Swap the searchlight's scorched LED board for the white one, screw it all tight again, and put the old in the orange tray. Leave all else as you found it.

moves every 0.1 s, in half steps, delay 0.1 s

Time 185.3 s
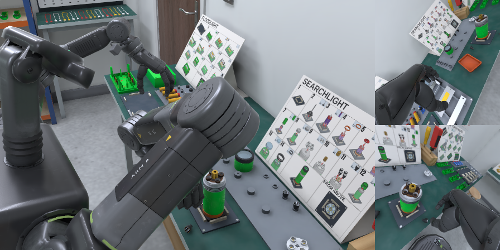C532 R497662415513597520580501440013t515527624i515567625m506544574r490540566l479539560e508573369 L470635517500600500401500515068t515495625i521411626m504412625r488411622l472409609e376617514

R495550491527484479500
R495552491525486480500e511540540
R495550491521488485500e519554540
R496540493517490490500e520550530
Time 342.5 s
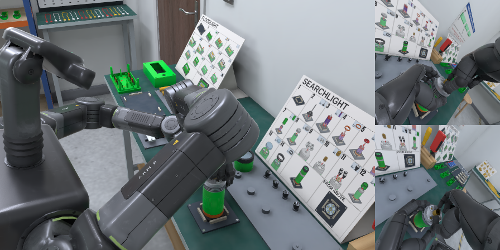C532 R514653430501600500567499425011t517529606i517566608m506544572r490540564l479539558e511582376 L514659433501525403400500498050t516485624i523418625m505420625r489423622l473424609e417650508

Rr500500501
R501498497501470502500m500500501r500500501
R502498496501424502500
R502498496500388500500
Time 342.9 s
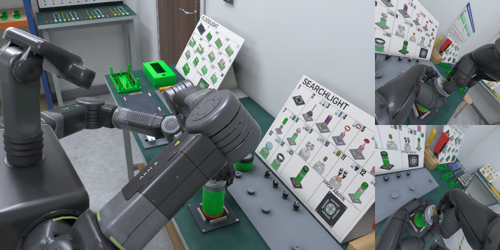C532 R514653430499600500581501442010t517529606i517565608m506544574r490540566l479539559e512581372 L514659433501525403400500498050t516485624i523418625m505420625r489423622l473424609e417650508

R501498497500376500500e529488417
R501500497500376500500
R501498497500374500500
R501500497501376502500t501504500i501495500e542532388
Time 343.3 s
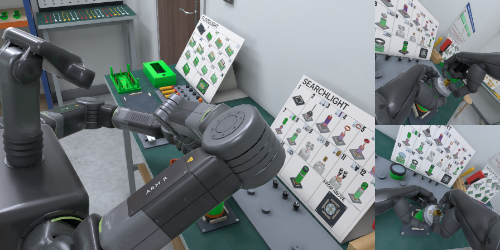C532 R515653430499600499597501525010t517529606i517565608m506544574r490540566l479539559e520581354 L514659433502525403400500498050t516485624i523418625m505420625r489423622l473424609e417650508

R502500499503378501500
R502498499502408499500t500504500i500495500
R502500499502452499500t500500501i500495500
R500498500t500498500i500499500
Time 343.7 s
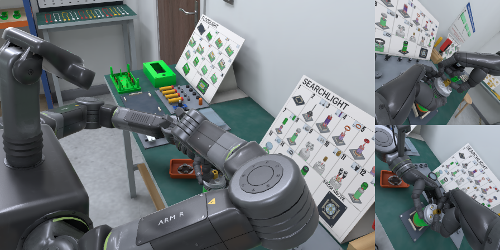C532 R515653430501600499564500577005t518532606i518561608m506544574r490540566l479539559e525587339 L514659433502525403400499498050t516485624i523419625m505420625r489423622l473424609e416650508

Rt501509495i502490494m500500498r500500498l500500499
R501500497501500502500t502520489i504483488m500500497r500500497l501500497
Rm500500497
Rt501516492i503485491m500500497r500500497l501501497
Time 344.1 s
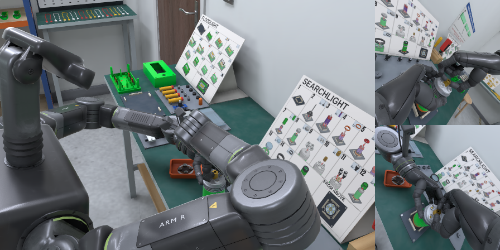C532 R515653430500600500562500578003t518533606i518559608m506544571r490540563l479539557e525588337 L514659433502525403400500498050t516485624i523418625m505420625r489423622l473424609e416650508

Rm500500497r500500497l501501497
Rt502517491i504483490m500500497
Rt502520488i504480487m500500497r500500497l500500498
Rt502523485i504478484m500500497l500500498
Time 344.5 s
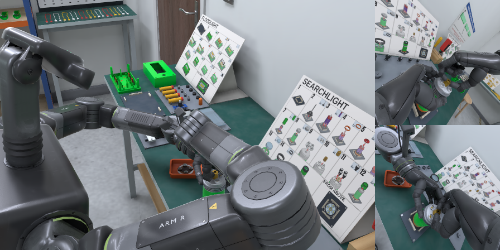C532 R515653430500600500563500578003t518533606i518559608m506544568r490540560l479540554e525588337 L514659433502525403400500498050t516485624i523418625m505420625r489423622l473424609e417650508

R501500497t503524484i506476483m500500497r500501497l500500498
Ri506476482m500500497l500501498
R501500497500504500500m500500497
R501500497500518500500m500501498r499501499
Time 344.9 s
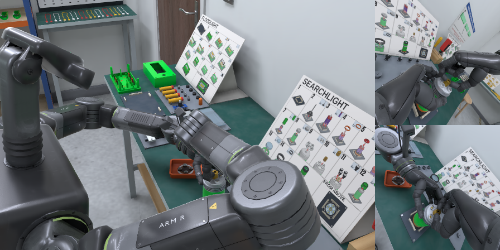C532 R515653430500600500563500578003t518533606i518559608m506544565r491541557l479540552e525588337 L514659433502525403400500498050t516485624i523418625m505420625r489423622l473424609e417650508

R501500497500532500500
R501500497500538500500r499501499l500501499
R501500497500540500500e488478533
R501500497500540500500
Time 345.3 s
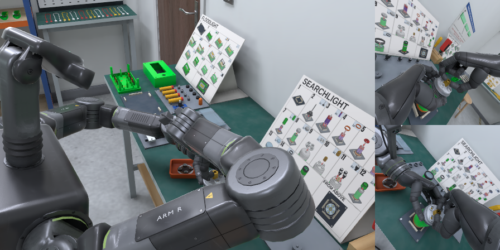C532 R514653431500600500580500561003t515534606i518559608m506545563r490542556l478542551e523585343 L514659433502525403400500498050t516485624i523418625m505420625r489423622l473424609e417650508

R501500495500538500500
R501500495500524500500
hold
hold
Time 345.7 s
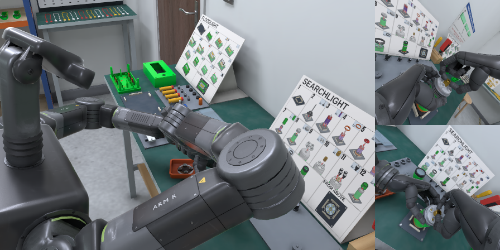C532 R514653431500600500589499546003t513534606i519559608m506545563r490542556l478542551e522583348 L514659433501525403400500498050t516485624i523418625m505420625r489423622l473424609e417650508

R503500493498518501500t508524483r500501499
R503500493498532501500
R501502495498540501500
R500502493500542500500
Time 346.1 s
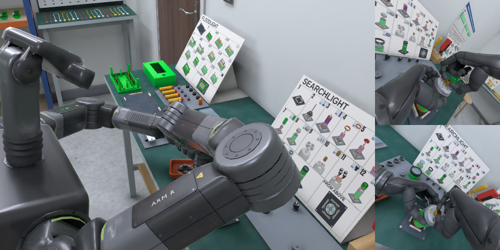C532 R514653431500600500595500531003t512534607i519559608m506545563r490543556l478542551e520582352 L514659433501525403400500498050t516485624i523418625m505420625r489423622l473424609e417650508

R502502492500544500500
R502502492498540501500t511524482
R502502492498526501500
hold
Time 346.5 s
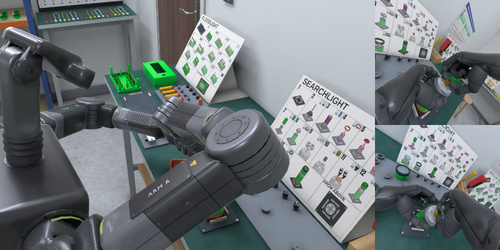C532 R514653431500600500600499509003t510534606i519559608m506545563r490543556l478542551e518581357 L514659433501525403400500498050t516485624i523418625m505420625r489423622l473424609e417650508

hold
R501502490499514503500t513524482e493496511
R501502490499526503500
R499502491498532501500
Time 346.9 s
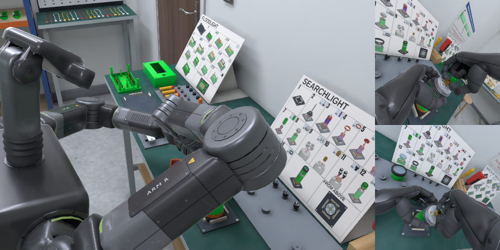C532 R515653430500600501600500499003t510534607i519559608m506545563r490543556l478542551e517580360 L514659433501525403400500499050t517485624i523418625m505420625r489423622l473424609e417650508

R499502491498530501500
R499502491498522501500t514525481i505477482
hold
hold
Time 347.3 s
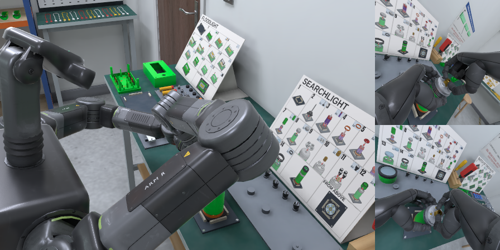C532 R514653430501600500599499485003t513534607i519559608m506545563r490543556l478542551e516580363 L514659433501525403400500499050t516485624i523418625m505420625r489423622l473424609e417650508

R501498497500500500500
hold
hold
hold
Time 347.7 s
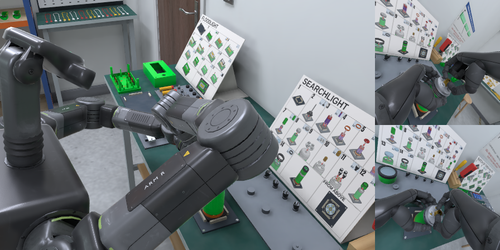C532 R515653431501600500599499486003t513534607i519559608m506545563r490543556l478542551e516580364 L514659433501525403400500499050t516485624i523418625m505420625r489423622l473424609e417650508

hold
R501498497500500500500
hold
Rt512526480i505477483 Lt498451481i497531493m500516495
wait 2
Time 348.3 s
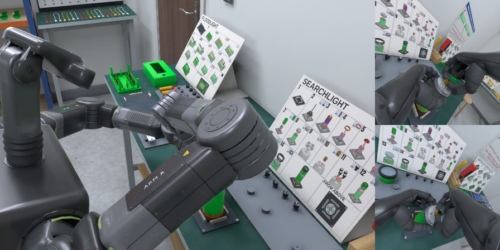C532 R514653431501600500599499486003t514534607i519559608m506545563r490543556l478542551e515580364 L514659433501525403400500499050t516485624i522418625m505420625r489423622l473424609e417650508

Rt507516491i502486492 L498510497t497471493i498518498m500509498r500504499
Rt500502499i500498499 L498506497t500497500i500502500m500501500r500501500
Rt499499500i499501500 L498502497t500501500i501499500m500499500r500499500l500499500
Rt498498500i498502500 L498498497t500501500i500499500m500499500r500499500l500498500
Rt500498500i500503500 L498496497t499501500i500499500m500498500r500498500l500497500
